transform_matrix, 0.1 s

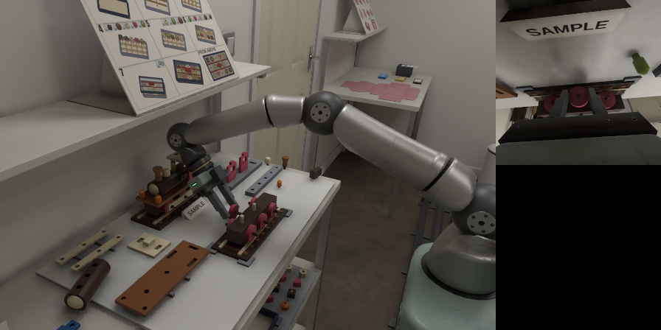R 589 71 48, -65 0 -76, 0 -100 1, 39. Base. Camera 165 837 591, 40 -81 -43, -89 -46 4
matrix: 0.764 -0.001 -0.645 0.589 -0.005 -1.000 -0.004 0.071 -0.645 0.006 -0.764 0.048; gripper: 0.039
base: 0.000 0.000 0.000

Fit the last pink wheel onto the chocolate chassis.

matrix: 0.764 -0.006 -0.645 0.586 -0.008 -1.000 -0.001 0.071 -0.645 0.006 -0.764 0.048; gripper: 0.033
